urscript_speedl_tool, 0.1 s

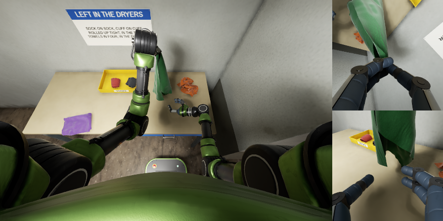R 51 785 455, -60 39 69, 75 0 66, 49, tips 0 -34 145, 12 33 147, -12 33 147. L -52 431 584, 27 80 53, -54 -34 78, 0, tips 0 4 145, 12 1 146, -12 -4 148. Base. Head 0 63. Camera 1784, 0 89 45, 100 0 0

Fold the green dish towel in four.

speedl(in_tool([-0.013, 0.022, 0.063, 0.59, 0.01, -0.26]), a=5) # right
rq_move(155) # right
set_thumb([0.000, 0.000, 0.000]) # right
set_index([0.000, 0.000, 0.000]) # right
set_middle([0.000, 0.000, 0.000]) # right
speedl(in_tool([0.000, 0.000, 0.000, 0.00, 0.00, 0.00]), a=5) # left
rq_move(255) # left
set_thumb([0.000, 0.000, 0.000]) # left
set_index([0.000, 0.000, 0.000]) # left
set_middle([0.000, 0.000, 0.000]) # left
set_base([0.000, 0.000, 0.00])
set_head([0.00, 0.00])
